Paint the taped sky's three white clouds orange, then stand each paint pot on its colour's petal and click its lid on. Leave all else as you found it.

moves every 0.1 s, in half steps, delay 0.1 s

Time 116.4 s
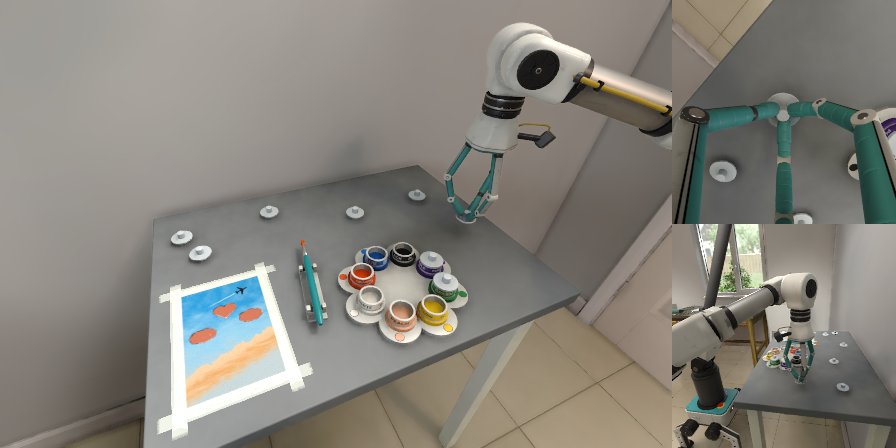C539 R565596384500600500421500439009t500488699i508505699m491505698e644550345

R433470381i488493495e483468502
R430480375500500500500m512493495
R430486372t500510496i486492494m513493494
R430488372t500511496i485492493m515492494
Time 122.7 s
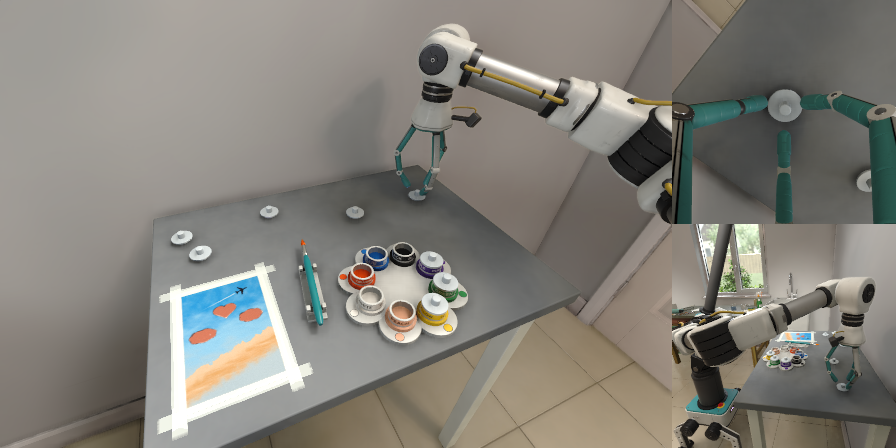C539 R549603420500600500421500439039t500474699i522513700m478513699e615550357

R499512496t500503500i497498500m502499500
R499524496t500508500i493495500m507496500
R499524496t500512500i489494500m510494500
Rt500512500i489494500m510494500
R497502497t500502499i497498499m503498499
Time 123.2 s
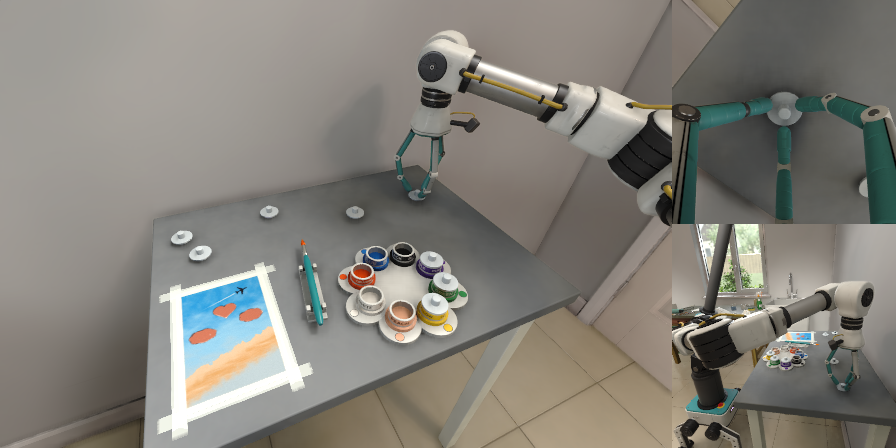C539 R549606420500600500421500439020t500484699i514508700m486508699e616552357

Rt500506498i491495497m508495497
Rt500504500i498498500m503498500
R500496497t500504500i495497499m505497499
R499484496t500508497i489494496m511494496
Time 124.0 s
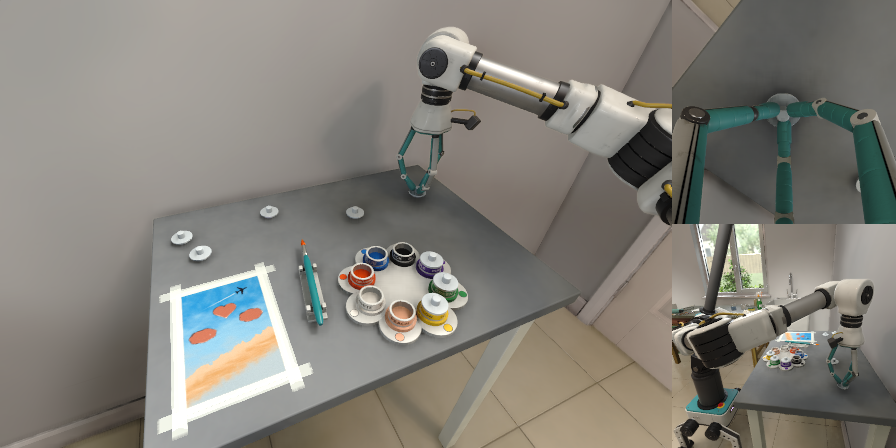C539 R549603419500600500421500439008t500489698i508505699m491506699e616550357

R465448400e519480488
R461468385t500507498i490494496m510493496e522484489
R458478377e520488490
R456482374t500508497m511493495e518488490
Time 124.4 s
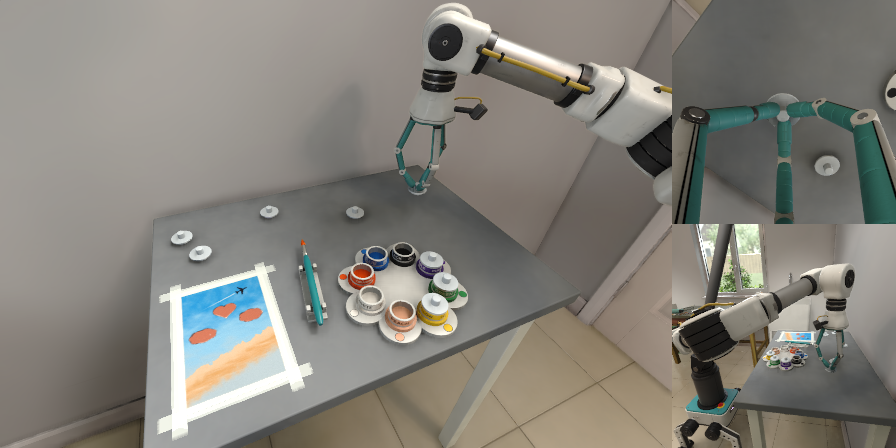C539 R543593402500600501421500439009t500489699i508505699m491506699e619544354

R456486374t500507497m510494496e509486492
R457486375t500509497i488494495m512493495
R457490375i487493495m513492495
R461504385t500510496i487493494m514492494
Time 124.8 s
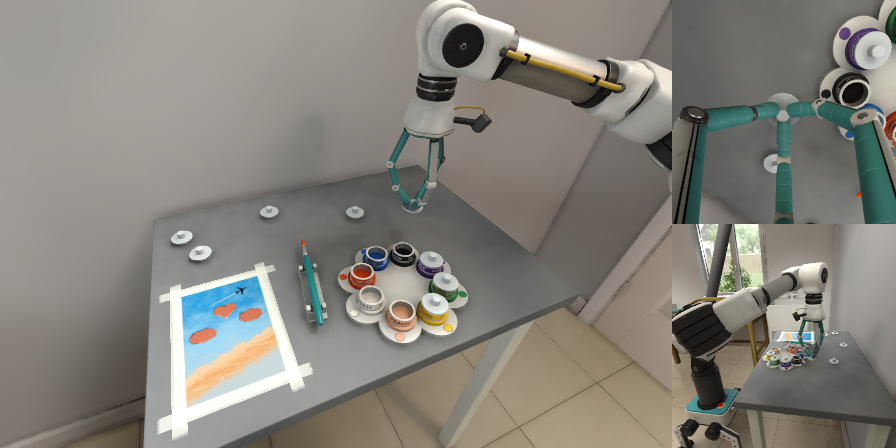C539 R536591381500600501421501439009t500488698i508505699m491505699e620541353

R465520400t500511496i486492494m514491494
R476532430
R487536458e503510503
R494528481e505512503
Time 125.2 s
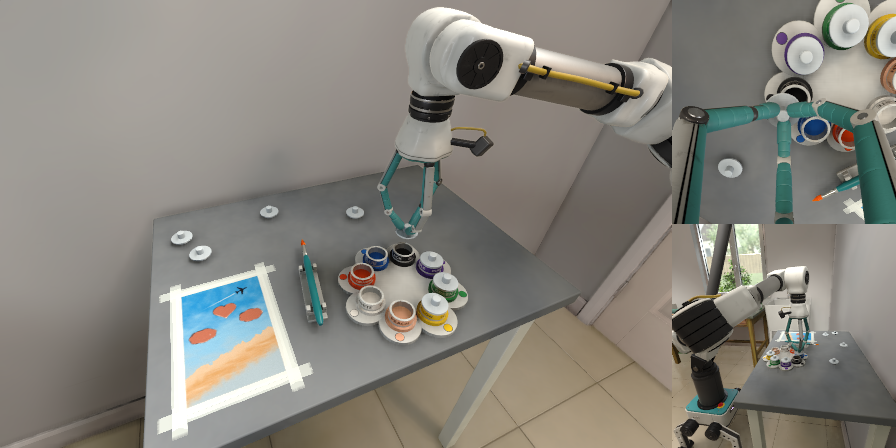C539 R531594367500600501421501439008t500489698i508505698m491506699e620541353

hold
hold
hold
hold
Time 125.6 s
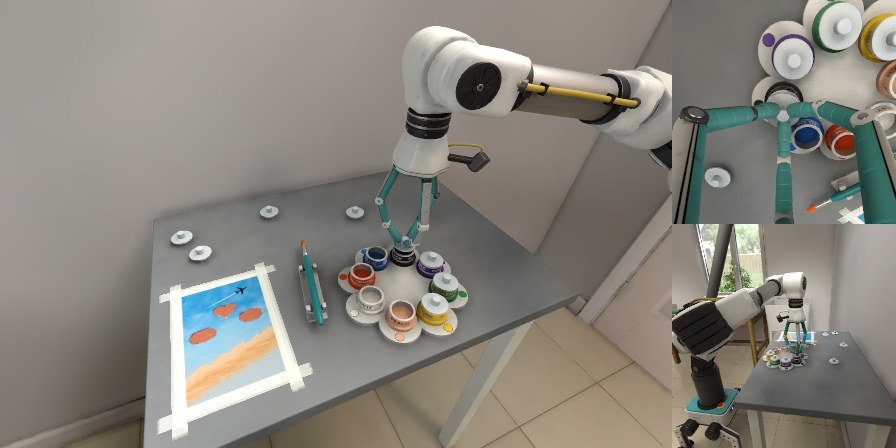C539 R531598365500600500421500439008t500489698i508505698m491505699e620542353

R499502498
R497506497
R499510496
R499512496
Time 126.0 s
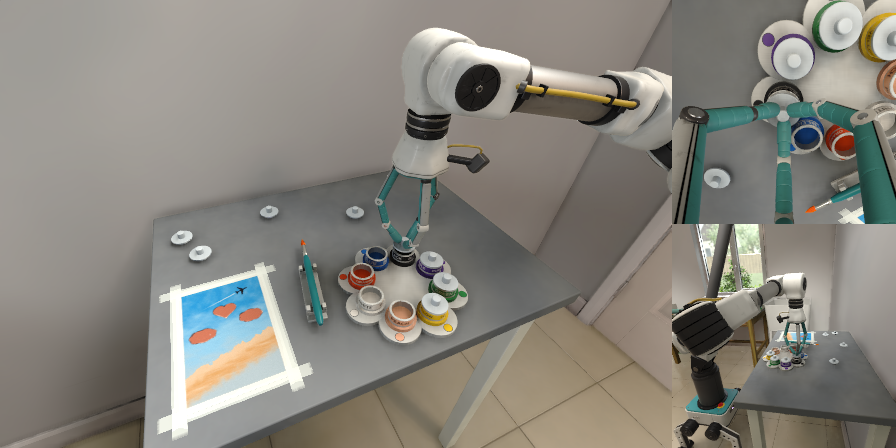C539 R531598365500600500421500439008t500489698i508505698m491505699e620542353

R500516497
R499518498
R499520498
R500522497i485491493m515491493
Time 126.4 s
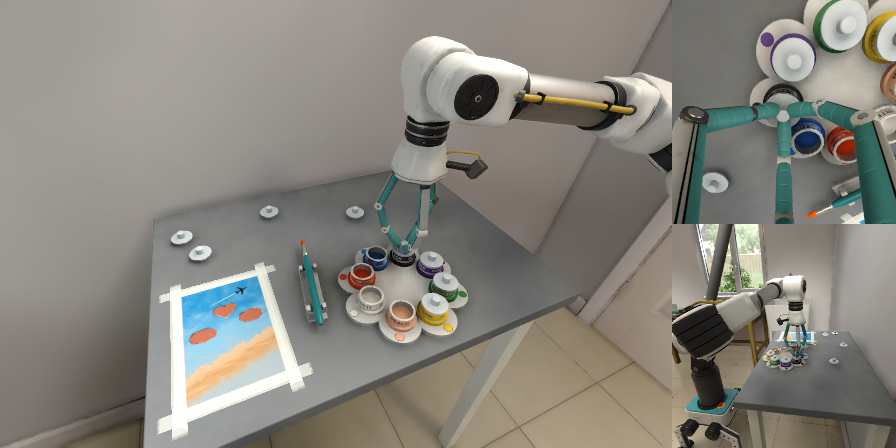C539 R530600365500600500421500439008t500489698i508505698m491505698e620543354

R499522498i485492494
R499520498
Rm514492495
hold
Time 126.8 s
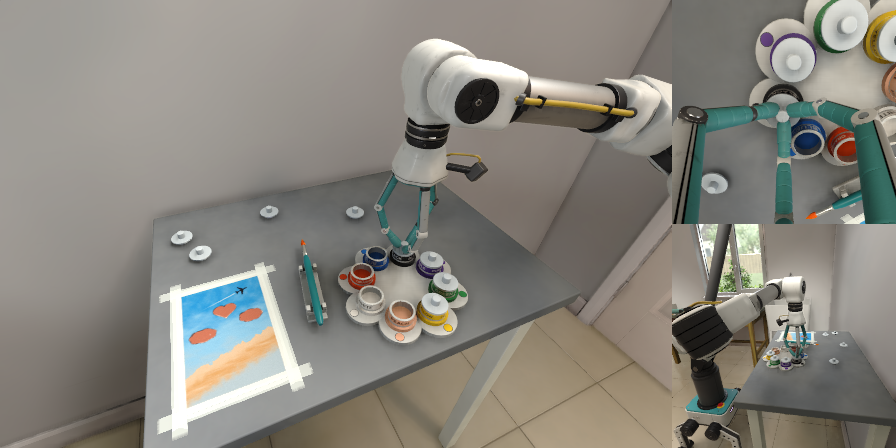C539 R531601365499600501421500439008t500488698i508504698m491505697e620544354

hold
R499510498t500506499i492496498m507496498
R499504498t500499500i500500501m501500500
R499500498i501500500m499500500
R500496497t500498500i501501500m499501500
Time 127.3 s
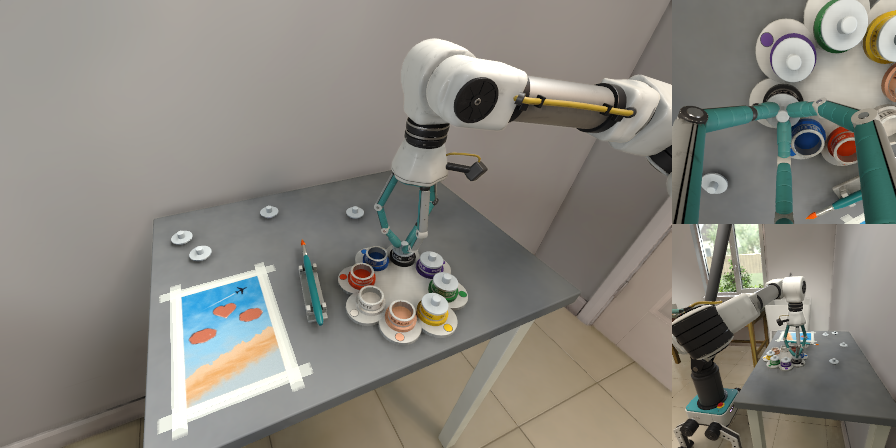C539 R530601365500600500421500439010t500487698i509505698m491506698e620544354

R499482498t500498500i502501500m498501500
R495466504t500497500i502502500m497501500
R483448529t500491501i510506501m491505501e476480500
R467444556t500491501i511506501m490506501e456478504
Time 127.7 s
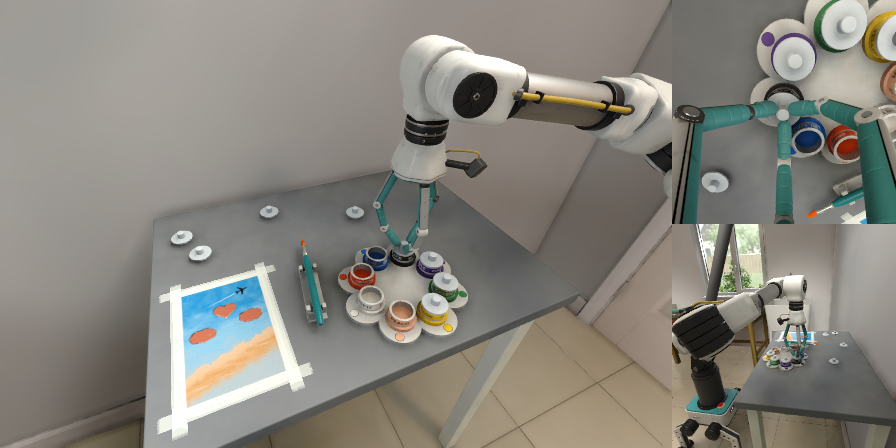C539 R530598365500600500421500439016t500484698i511506698m488507698e619542354

R450462586t500492501i509505501m492505501e434490513
R439486607m496502501e420500517
R436506618
R435514621
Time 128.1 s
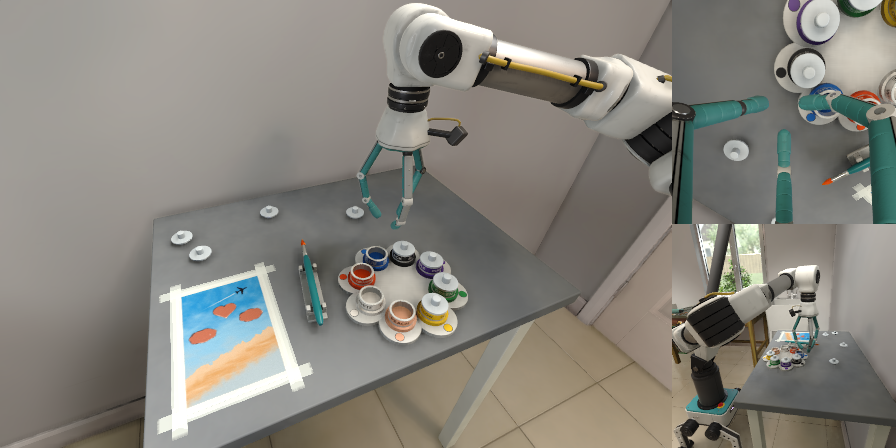C539 R522592380500600499421499439037t500475699i522512699m479512699e606540356

R440524611m499500500
R447536597
R462546568e440528510
R478546538
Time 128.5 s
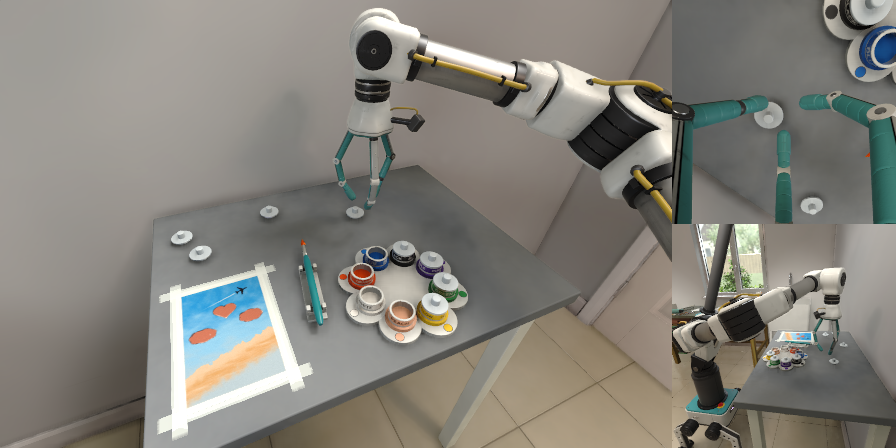C539 R513596397500600499421499439038t500475699i522512699m478513700e594543358

R491530514
hold
R499504498
hold
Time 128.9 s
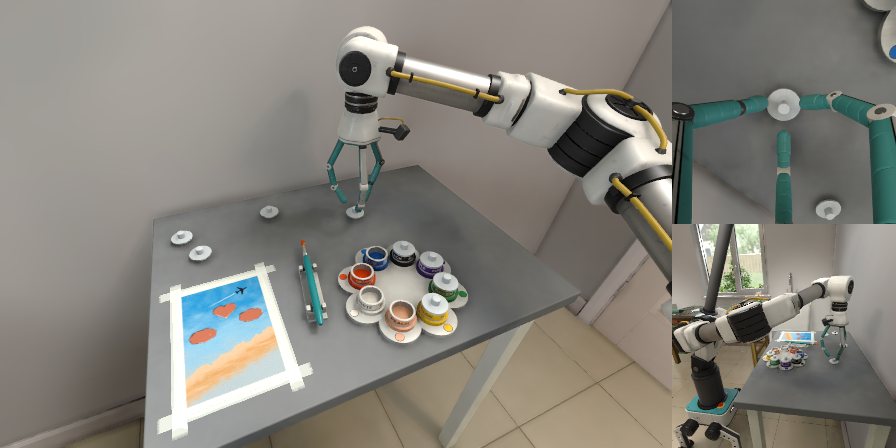C539 R510602402500600500421500439038t500475699i522512699m477513700e591546359

hold
R500512497t500502500i498499500m503499500
R500526497t500507500i493497500m507496500
R500526497t500511500i490495500m511494500
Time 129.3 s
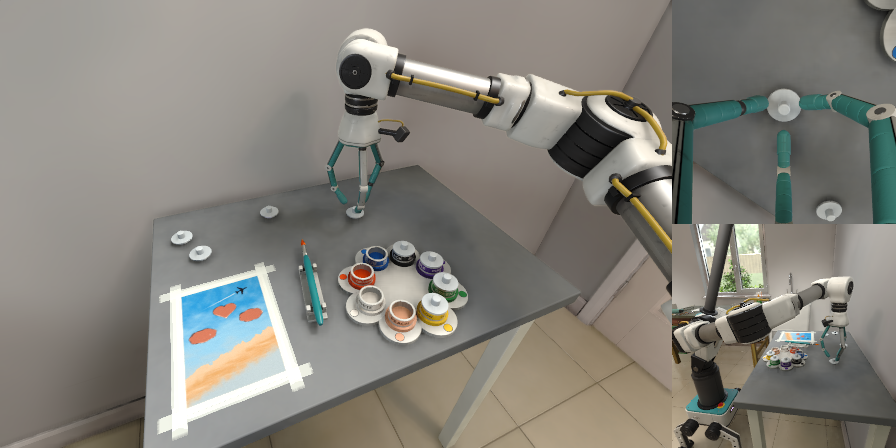C539 R510604402500600500421500439033t500477699i519511699m480511700e591547359

Rt500511500i490495500m510494500
Rt500501500i499499500m502499499
Rt500505499i494496498m507496498
Rt500502500i499499500m502499500
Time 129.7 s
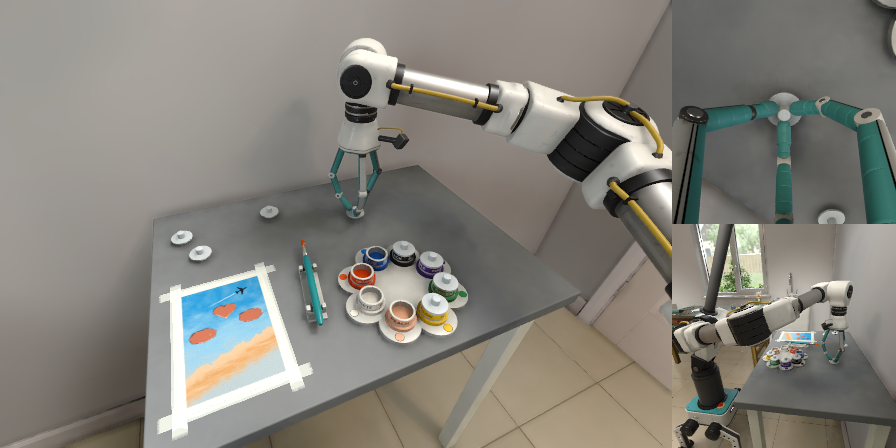C539 R510606402500600500421500439015t500485699i512507699m488506699e592548359

Ri497498501
R499484496i499499500m501499500
R501466489t500506497i492495496m508495496
R504442468t500511495i486492493m515492493
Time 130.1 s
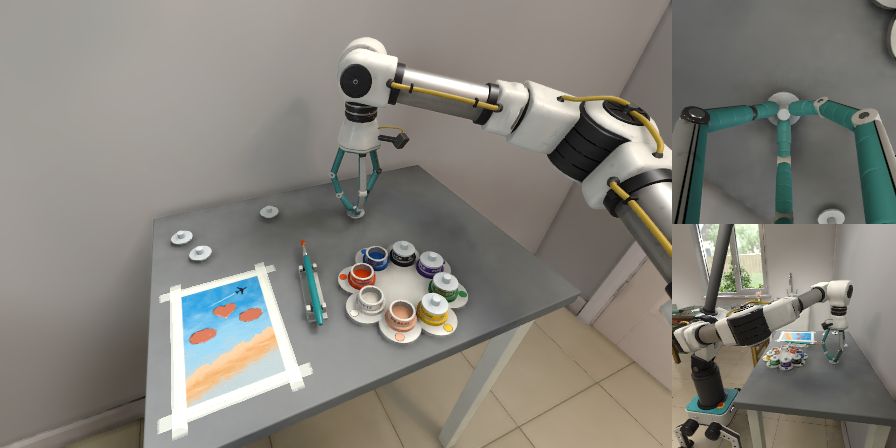C539 R510605402500600500421500439010t500488699i510506699m490505699e591547359

R508426442t500512495i485491493m516491493e519466488
R514432410e539464487
R520450387t500510497e550470488
R523468371e557482490
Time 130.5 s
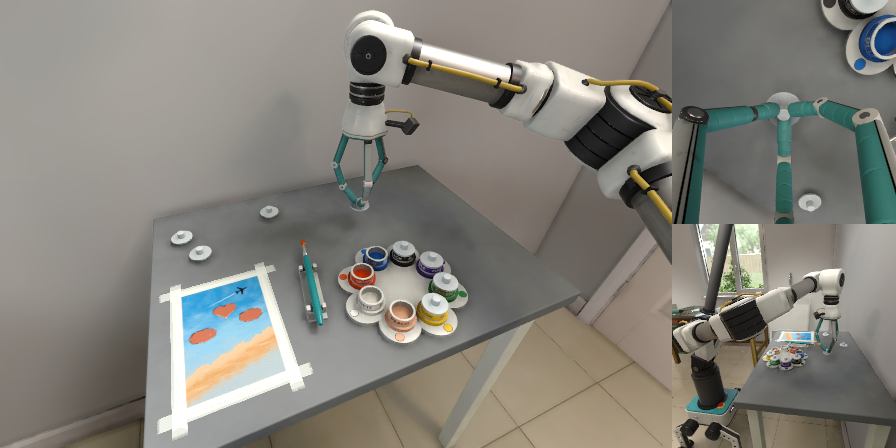C539 R513594389500600501421500439008t500489698i509505698m492505698e597541357

R524478367m514491494e556482488
R523492371
R520506384
R514524416
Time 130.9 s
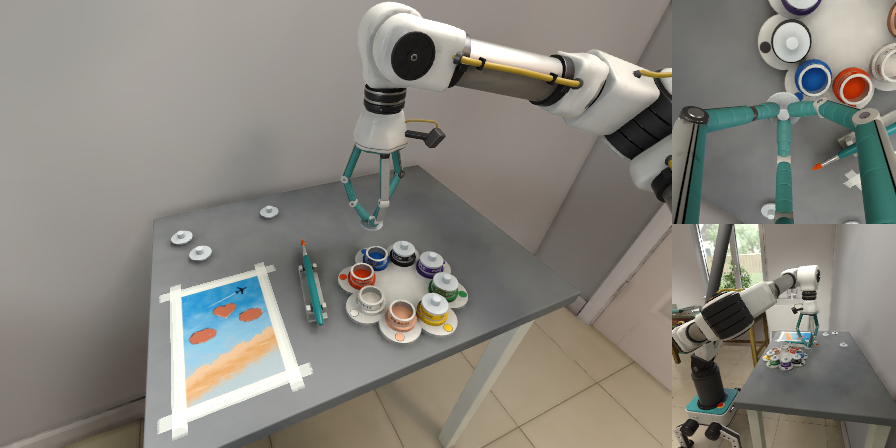C539 R516592371500600501421500439008t500489698i509505698m492505698e604538355

R508532448
R503526476
hold
hold
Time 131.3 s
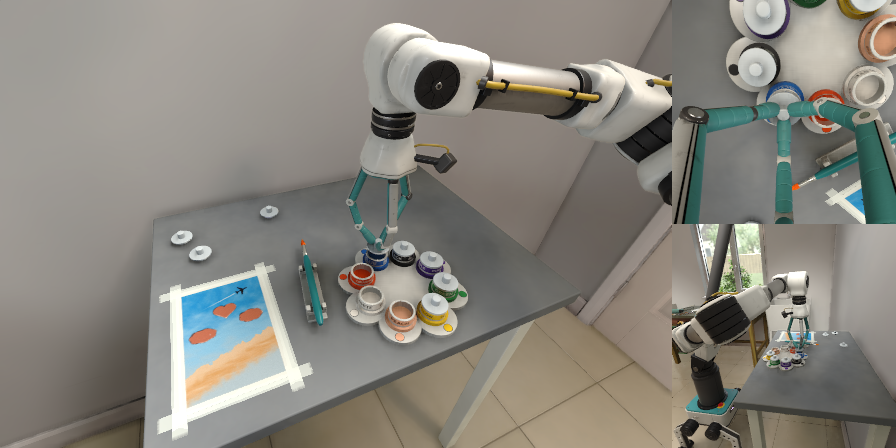C539 R518597362500600500421500439008t500489698i509505698m492505698e608540355

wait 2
R499504498500498500500
R497508497
R497512497
R499512498
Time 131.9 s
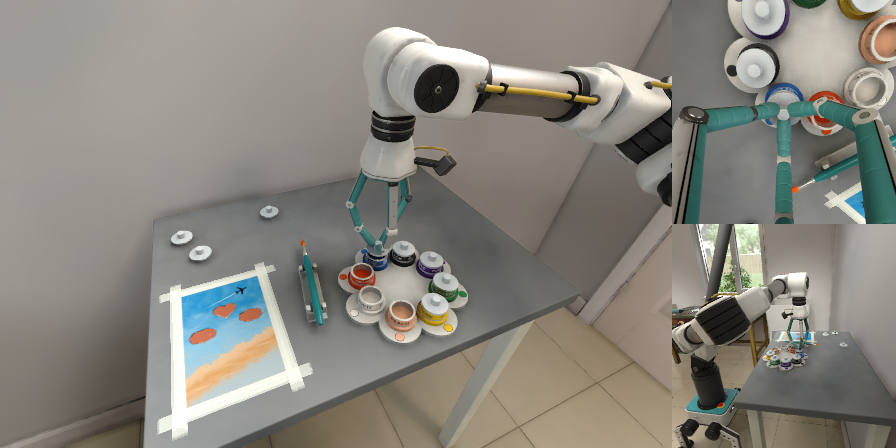C539 R518598362500600500421500438008t500489698i509505698m492505698e608541356

R499514498
R499518498e503510503
R499520498e503510503
R499522498e503510503
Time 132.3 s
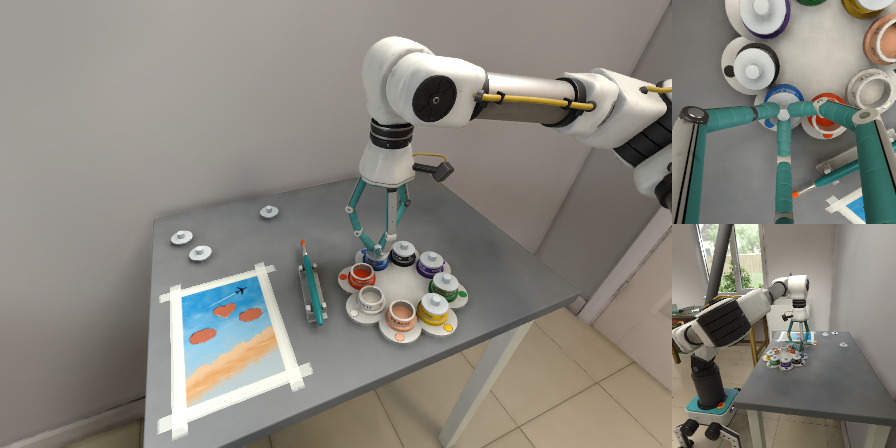C539 R518600362500600500421500438008t500489698i509505698m492505698e608541356

R499524498
hold
hold
R499510498t500508497i489494496m510494496
